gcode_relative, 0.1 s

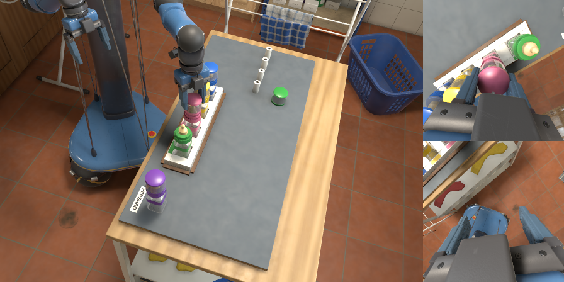R 375 -54 1110, 28 16 -95, 48 -88 0, 94. L 573 222 1034, 14 3 -99, 23 -97 0, 52. Base. Camera 1384 -16 1950, -56 22 -80, 27 96 7

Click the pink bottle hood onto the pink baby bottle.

T2 G91 G1 X-1.0 Y0.1 Z-6.1 A0.0 B0.0 C0.0 S42.8
